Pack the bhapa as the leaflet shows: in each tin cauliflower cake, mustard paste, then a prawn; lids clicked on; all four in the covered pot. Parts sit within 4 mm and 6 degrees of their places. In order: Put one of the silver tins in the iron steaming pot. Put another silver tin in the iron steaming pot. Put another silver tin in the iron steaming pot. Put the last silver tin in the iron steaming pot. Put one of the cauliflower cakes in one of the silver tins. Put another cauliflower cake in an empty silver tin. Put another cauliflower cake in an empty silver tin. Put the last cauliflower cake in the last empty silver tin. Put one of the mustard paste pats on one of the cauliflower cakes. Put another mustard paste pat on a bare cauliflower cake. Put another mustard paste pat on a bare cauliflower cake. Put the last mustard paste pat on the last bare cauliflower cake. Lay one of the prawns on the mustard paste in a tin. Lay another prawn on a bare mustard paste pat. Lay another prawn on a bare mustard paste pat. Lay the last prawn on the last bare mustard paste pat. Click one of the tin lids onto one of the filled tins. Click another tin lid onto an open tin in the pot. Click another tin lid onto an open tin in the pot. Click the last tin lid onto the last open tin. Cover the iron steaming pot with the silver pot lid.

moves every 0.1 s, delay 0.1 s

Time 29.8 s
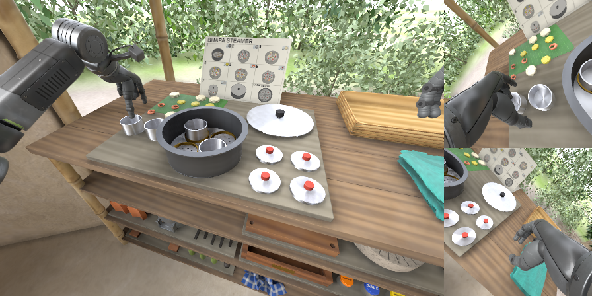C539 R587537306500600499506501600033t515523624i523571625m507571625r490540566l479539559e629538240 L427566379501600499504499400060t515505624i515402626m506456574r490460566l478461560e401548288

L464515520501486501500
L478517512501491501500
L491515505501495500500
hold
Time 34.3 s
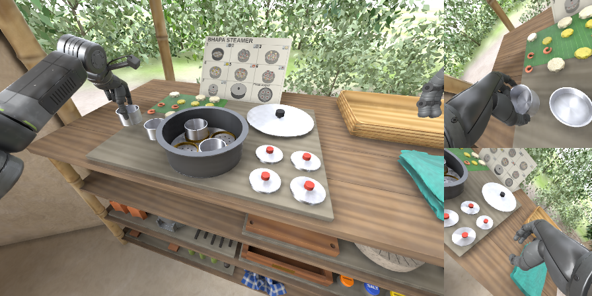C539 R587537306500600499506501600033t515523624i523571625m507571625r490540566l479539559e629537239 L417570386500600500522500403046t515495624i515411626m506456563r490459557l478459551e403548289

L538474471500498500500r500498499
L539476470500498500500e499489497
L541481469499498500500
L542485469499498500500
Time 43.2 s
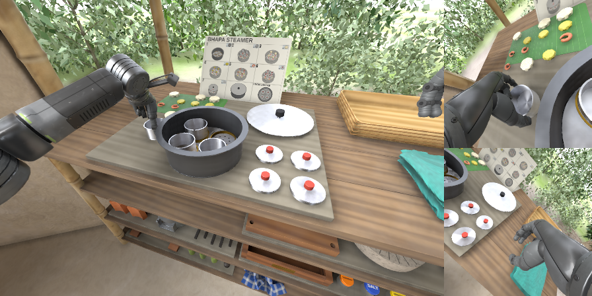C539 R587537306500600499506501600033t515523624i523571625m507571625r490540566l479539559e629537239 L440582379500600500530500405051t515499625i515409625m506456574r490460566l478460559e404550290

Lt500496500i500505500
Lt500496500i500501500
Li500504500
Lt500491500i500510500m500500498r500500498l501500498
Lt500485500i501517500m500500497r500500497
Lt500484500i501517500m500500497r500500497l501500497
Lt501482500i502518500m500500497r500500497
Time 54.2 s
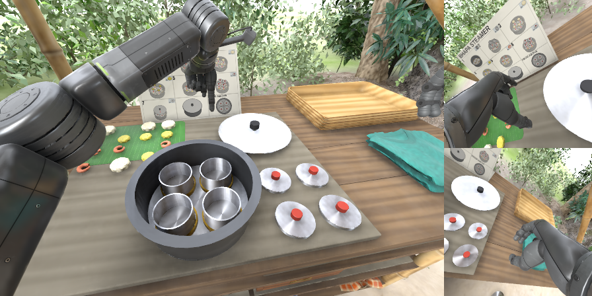C539 R586537306500600499506501600033t515523624i523571625m507571625r490540566l479539559e629537239 L488558373500600500529500404062t515505624i515401625m506456574r490460566l478461560e440535297

hold
L487502502500497500500t500496500i500504500
L474507506500495500500t500490500i500510500
L459512510500492500500t500489500i500511500
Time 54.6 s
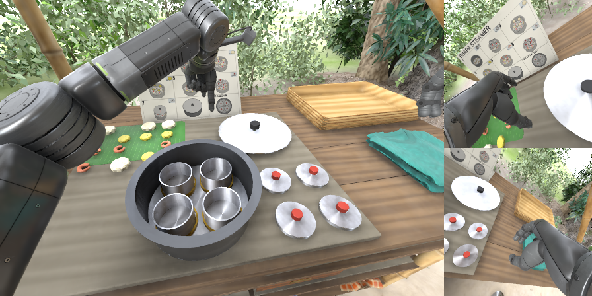C539 R586537306500600499506501600033t515523624i523571625m507571625r490540566l479539559e629537240 L487558373500600500530500405060t515504625i515402626m506456574r490460566l478461560e439535297

L451514511500490500500i500506500
L446514512500488500500t500495500i500504500l500500499
L446515512501488500500t500499500i500501500l501500500e478507499
L447515513501488500500t500499500i500501500
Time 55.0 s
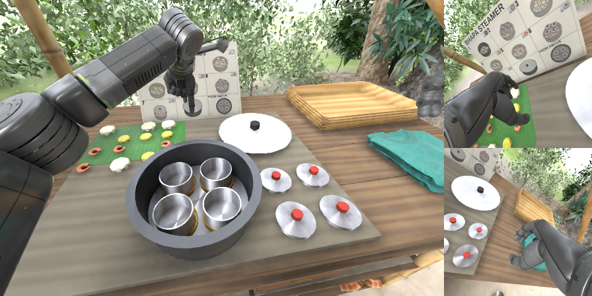C539 R586537306500600499506501600033t515523624i523571625m507571625r490540566l479539559e629537239 L467564378500600500544500410043t515493625i515413626m506456574r490460566l478461559e428539297

R499499499 L446515513500488500500t500492500i500507500m500500499r500500499l500500499
L446515513500488500500t499500500i500500499m500500501r500500501l500499500
L446515513500488501500t500494500i500506500m500500499r500500499l500500499
L447515512501488501500t500502500i500498500m500500501r500500501l500500501
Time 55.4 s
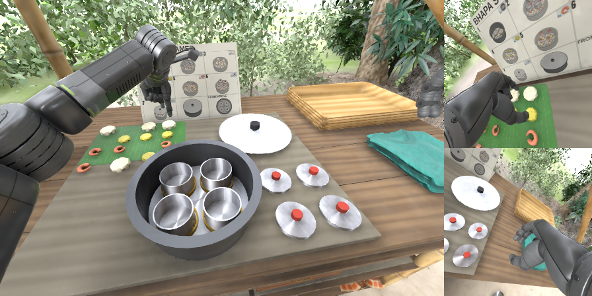C539 R586537306500600499506501600033t515523624i523571625m507571625r490540566l479539559e629538239 L448570384500600500557500418037t515489625i515417625m506456574r490460566l479461559e423542297

L452515511501489500500i500499500
L464518508501492500500
L480518504500496500500
L493513501500498501500
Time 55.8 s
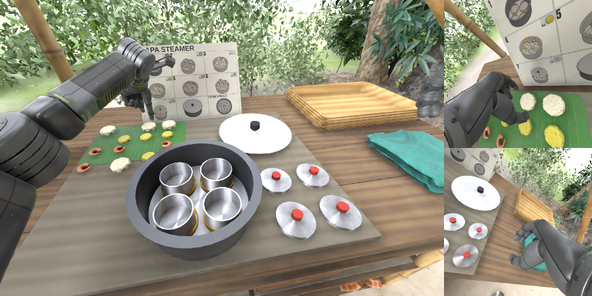C539 R586537306500600499506501600033t515523624i523571625m507571625r490540566l479539559e629538239 L430577388500600501568500427039t515490625i515416625m506456574r490460566l478461560e420546296

L498504499
hold
hold
hold
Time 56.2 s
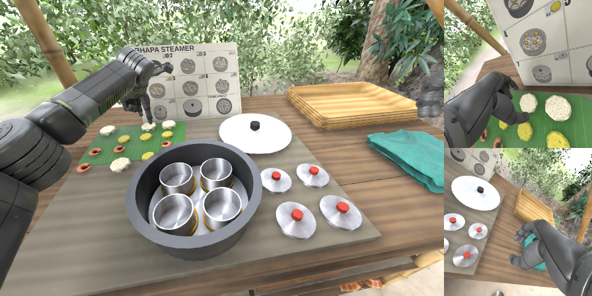C539 R586537306500600499506501600033t515523624i523571625m507571625r490540566l479539559e629538239 L428580389499600500570501428039t515490625i515416625m506456575r490460566l478461560e420547296

L500511499e498503499
L500521499
L500524499
L499517499
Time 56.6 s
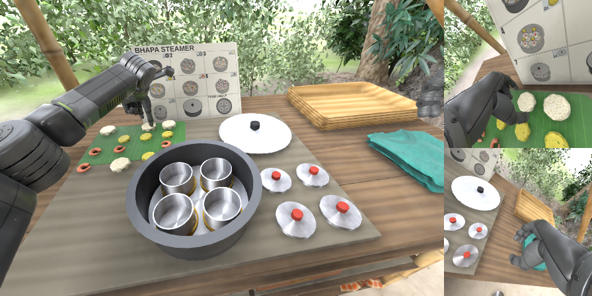C539 R586537306500600499506501600033t515523624i523571625m507571625r490540566l479539559e629537239 L428585389499600500570501428039t515491625i515416625m506456575r490460566l478461560e418549296

L500509499
hold
hold
hold
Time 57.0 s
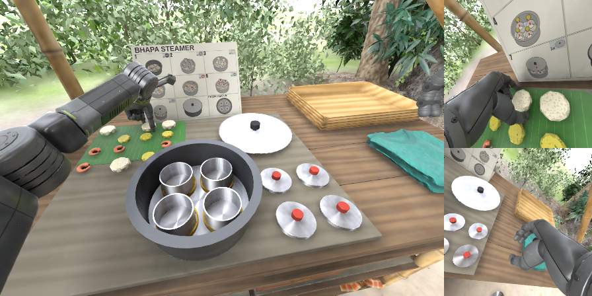C539 R586537306500600499506501600033t515523624i523571625m507571625r490540566l479539559e629537239 L428589389499600501570501428039t515490625i515416625m506456575r490460566l478461560e418551296

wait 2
Lt500496500i500505500
hold
Li500505500
Lt501496500i500505500
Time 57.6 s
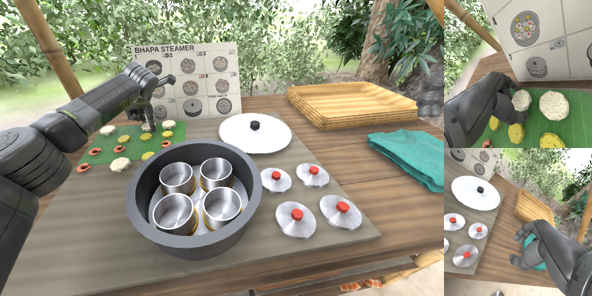C539 R586537306500600499506501600033t515523624i523571625m507571625r490540566l479539559e629537239 L429589389499600500570501428035t514489625i515421625m506456575r490460566l478461560e418551296

Li500505500
Lt501496500i500505500
Lt500499500i500501500
Lt500498500i500501500m500500499r500500499l501500499
Lt500497500i500502500m500500498r500500498l501500498
Lm500500498
Lm500500498r500500498
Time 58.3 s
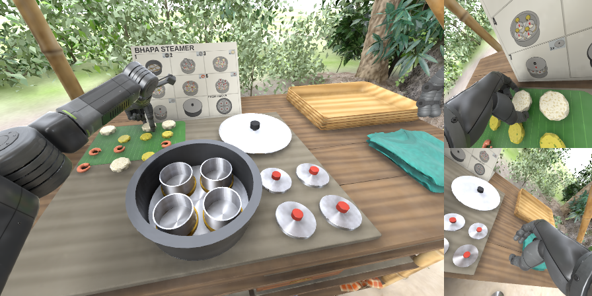C539 R586537306500600499506501600033t515523624i523571625m507571625r490540566l479539559e629537239 L428589389499600500570501428033t515488625i515424626m506456573r490460565l479461558e418551296

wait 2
L499494499
L499487498
L503477493501503500500
L507471486501506500500
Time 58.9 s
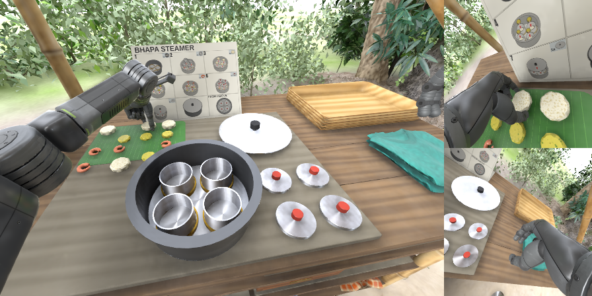C539 R586537306500600499506501600033t515523624i523571625m507571625r490540566l479539559e629537239 L429587388499600500569501428032t515487625i515425626m506456572r490460564l479461558e417549296

L515471473500509499500
L522476460499511499500t500497500i500503500l500500499e470491486
L526478453499513500500e469492484
L527479452500513500500e474493485
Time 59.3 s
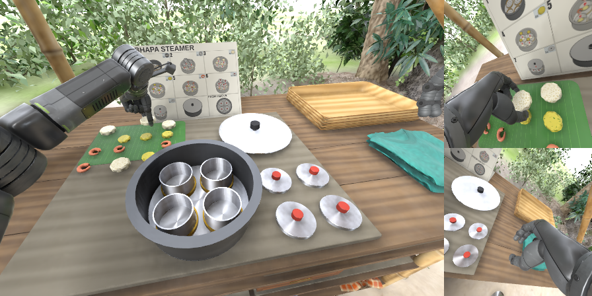C539 R586537306500600499506501600033t515523624i523571625m507571625r490540566l479539559e629537239 L436576377500600501559501420031t515487625i515425626m506456572r490460564l479461557e406545290

L528479452500514499500e479494487
L528479451499514499500e484494489
L527480451499513500500e488494491
L528480452499513500500e491492492
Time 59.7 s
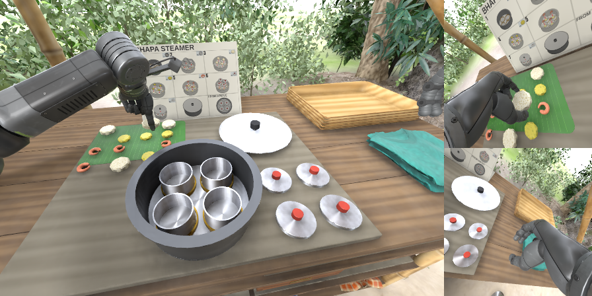C539 R586537306500600499506501600033t515523624i523571625m507571625r490540566l479539559e629537240 L445569360500600502545501411031t515487625i515425626m506456572r490460564l479461557e399544286

L529484451498513500500e494492494
L529487450498513499500e497493496
L530493449499513499500e496495496
L530497449499513499500e498488495
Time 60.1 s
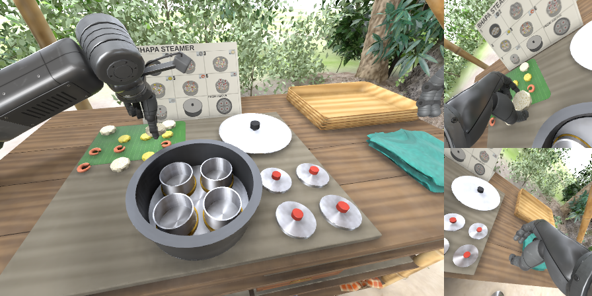C539 R586537306500600499506501600033t515523624i523571625m507571625r490540566l479539559e629537240 L456563341500600501529501404031t515487625i515425626m506456572r490460564l479461557e396541284

L529499451499512500500e501484496
L527499454499511500500e502482496
L521499464499509500500e503485498
L514498474499506499500e503488497
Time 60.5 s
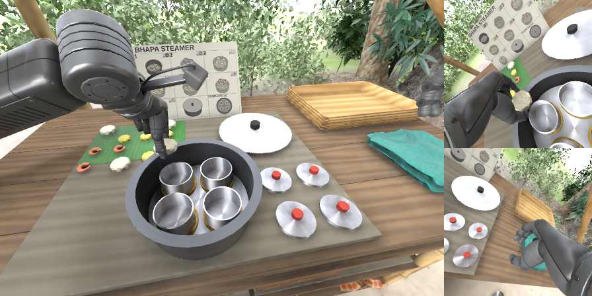C539 R586537306500600499506501600033t515523624i523571625m507571625r490540566l479539559e629537240 L469563320500600501511501401031t515487625i515425626m506456572r490460564l479461557e396534282

L507500486499503499500e501495499
hold
L500499499
hold
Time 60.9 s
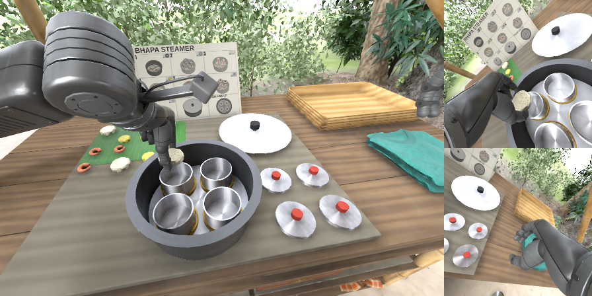C539 R586537306500600499506501600033t515523624i523571625m507571625r490540566l479539559e629538240 L472563316500600501507501400030t515486625i515425626m506456572r490460564l479461557e396533281

hold
hold
L500512499t499496499i500504499
L500525500
L499529500
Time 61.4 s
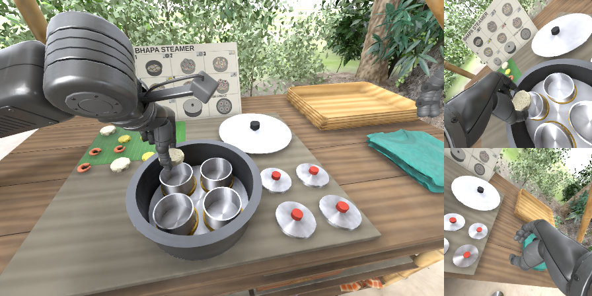C539 R586537306500600499506501600033t515523624i523571625m507571625r490540566l479539559e629538240 L472566316500600500507500400030t514486624i515426625m506456572r490460564l479461557e396535282

L499522499
L499511499500500500500
L499504499
L499500499
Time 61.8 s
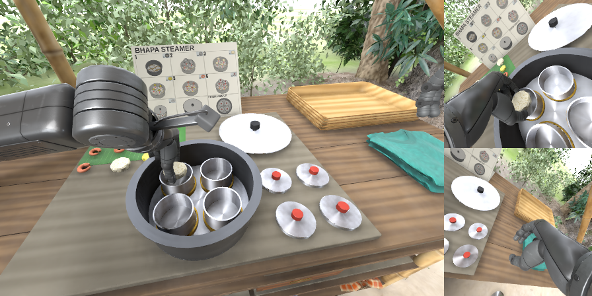C539 R586537306500600499506501600033t515523624i523571625m507571625r490540566l479539559e629537240 L472573316500600500507500400029t514486624i515426625m506456572r490460564l479461557e396538282

hold
hold
Lt500499500i500501500
Lt500501500i500499500
hold
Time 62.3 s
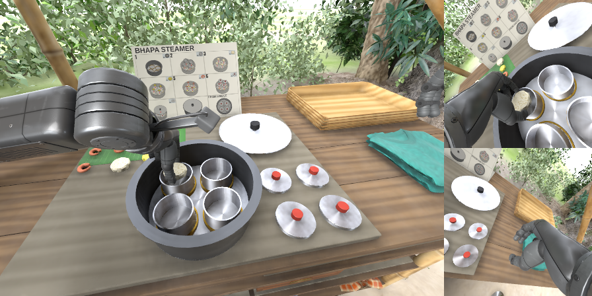C539 R586537306500600499506501600033t515523624i523571625m507571625r490540566l479539559e629538240 L472574316500600500507500400030t514486624i515426625m506456572r490460564l479461557e396538283

Lt500502500i500498500
Lt500502500i500498500
Lt500503500i500497500
Lt501504500i500493500m500500501r500500501l500500501
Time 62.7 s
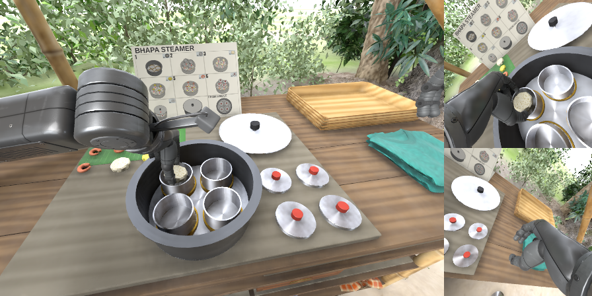C539 R586537306500600499506501600033t515523624i523571625m507571625r490540566l479539559e629538240 L472574316500600500507500400032t514488624i515424625m506456572r490460564l479461557e396538283

Lt501502500m500500502r500500502l500500502
Lt501500500
hold
Lm500500501r500500501
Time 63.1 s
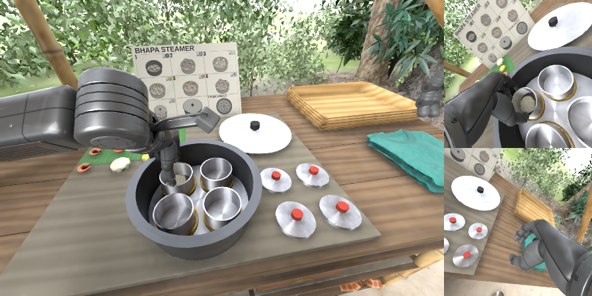C539 R586537306500600499506501600033t515523624i523571625m507571625r490540566l479539559e629538240 L472574316500600500507500400038t515490624i515417625m506456574r490460566l478461559e396538283

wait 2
L499497498t500495500i500505500l500500501
L499495497
Lt500495500i500505500
L500498498t500496500i500505500
Lt500496500i500505500
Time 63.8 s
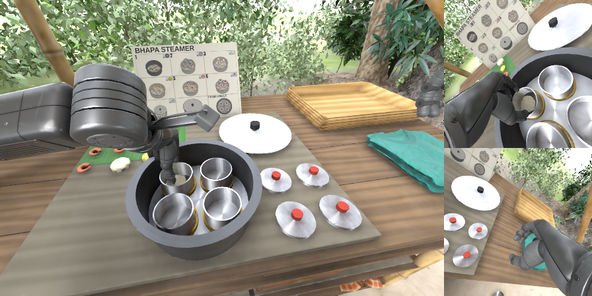C539 R586537306500600499506501600033t515523624i523571625m507571625r490540566l479539559e629538240 L472573315500600500507500400030t515485624i515423625m506456574r490460566l478461560e396538283

Lt500497500i500505500
L499499499t500496500i500505500
Lt500496500i500505500
Lt500496500i500505500
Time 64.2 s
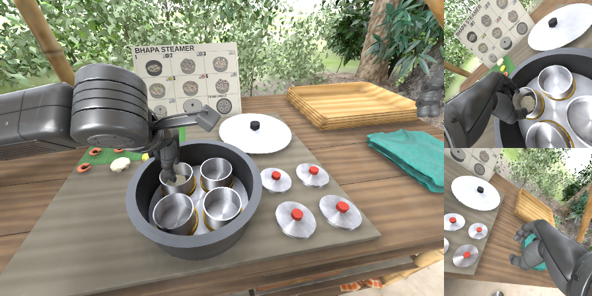C539 R586537306500600499506501600033t515523624i523571625m507571625r490540566l479539559e629538240 L472573315500600500507500400024t515481624i515428625m506456574r490460566l478461560e396538283

Lt500496500i500505500
Lt500496500i500505500
Lt500496500i500505500
Lt500496500i500505500
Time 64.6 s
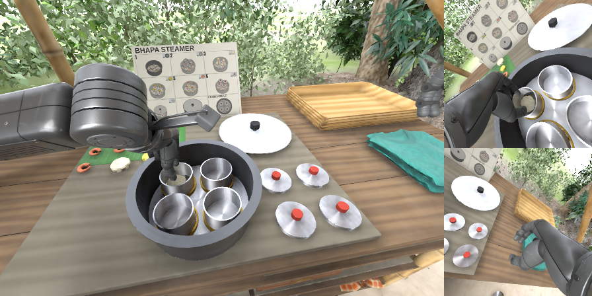C539 R586537306500600499506501600033t515523624i523571625m507571625r490540566l479539559e629538240 L472573315500600500507500400015t515475624i515435626m506456574r490460566l478461560e396538283

Lt500496500i501506500
Lt500496500i501506500
Lt500496500i501506500
Lt500496500i500506500
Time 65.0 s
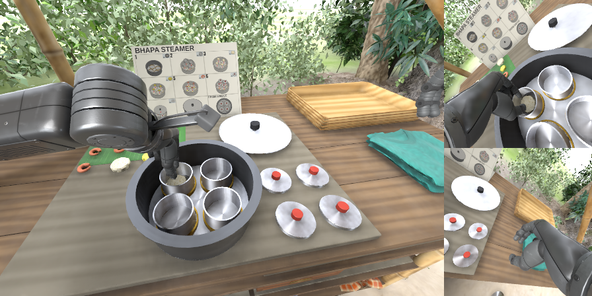C539 R586537306500600499506501600033t515523624i523571625m507571625r490540566l479539559e629538240 L472573315500600500507500400007t515471624i516441626m506456574r490460566l478461560e396538283

Lt500496500i501506500
Lt500496500i501505499
Lt500495500
Lt500495500
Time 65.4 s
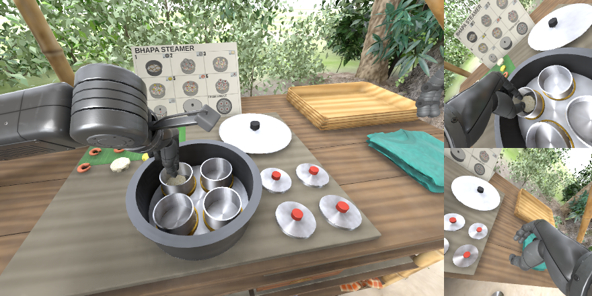C539 R586537306500600499506501600033t515523624i523571625m507571625r490540566l479539559e629538240 L472573315500600500507500400000t515466624i517448626m506456574r490460566l478461560e396538283

Lt500495500
Lt500495500
Lt500495500
Lt500496498i500503499l501500499
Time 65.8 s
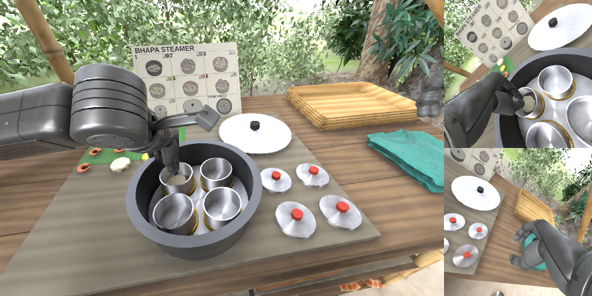C539 R586537306500600499506501600033t515523624i523571625m507571625r490540566l479539559e629538240 L472573315500600500507500400000t515461625i517448625m506456574r490460566l478461560e396538283

Lt500495498i500505499m500500498r500500498l501500498
Lm500500497r500500497l501500497
L499502499m500500497r500500497
L498509499m500500497r500500497l500499498
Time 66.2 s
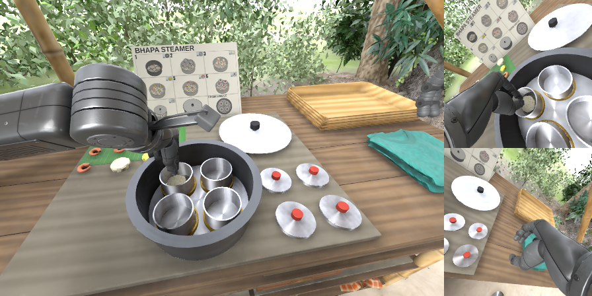C539 R586537306500600499506501600033t515523624i523571625m507571625r490540566l479539559e629538240 L472573315500600500507500400000t515460624i517449625m506456571r490460563l479461557e396538283

L496516499m500500497r500499498
L496519499i501504499r500499498l500499499
L497516498l500500499
L498512498e498503499
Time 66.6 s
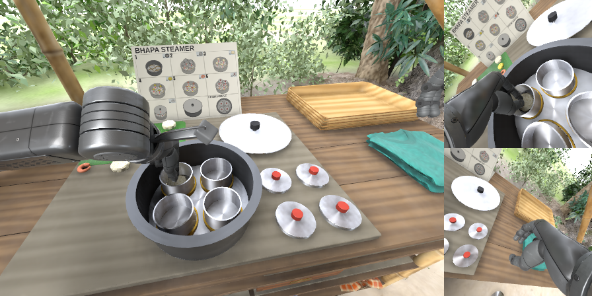C539 R586537306500600499506501600033t515523624i523571625m507571625r490540566l479539559e629538240 L471579315500600500507500400000t515460624i517449625m506456569r490459561l479460556e394541282

L499509498
L501509499
L503508499
L505508499
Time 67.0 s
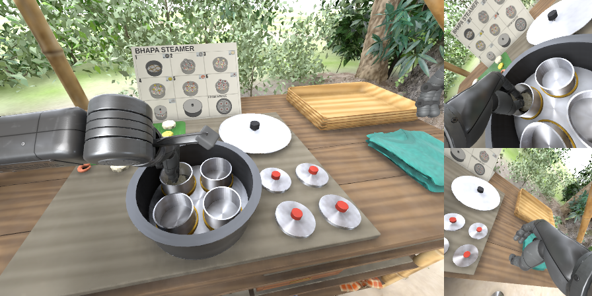C539 R586537307500600499506501600033t515523624i523571625m507571625r490540566l479539559e629538240 L471580316498600501507502400000t515460624i517449625m506456568r490459561l478460555e395541283

L505507499
L502504500i500503499
L499495499
L496487498t501496499
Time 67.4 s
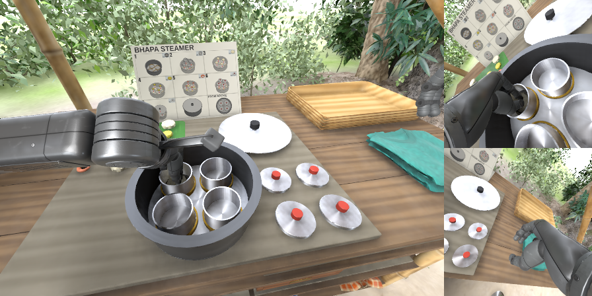C539 R586537306500600499506501600033t515523624i523571625m507571625r490540566l479539559e629537240 L473581315499600500507500400000t515460624i517449625m506456568r490459561l478460555e396541284

L495479498t501496498i501503499
L497475499
L496477499
L487485498i500501499
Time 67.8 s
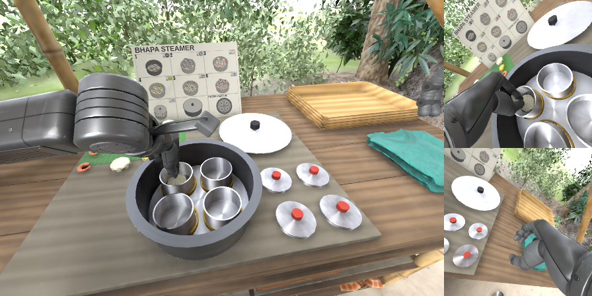C539 R586537306500600499506501600033t515523624i523571625m507571625r490540566l479539559e629537240 L472573315500600500507500400000t515462624i518451625m506456568r490459561l478460555e395538282

L480493497
L484498497
hold
hold
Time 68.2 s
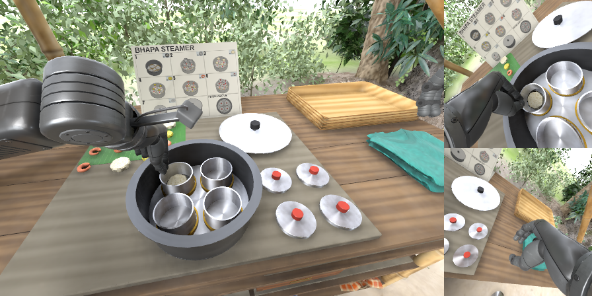C539 R586537306500600499506501600033t515523624i523571625m507571625r490540566l479539559e629537240 L467571315500600500507500400000t515462624i517451625m506456568r490459561l478460555e391538279

hold
Lt500495499i501500500
Lt500495498
Li500499500
Lt500496498i500499500
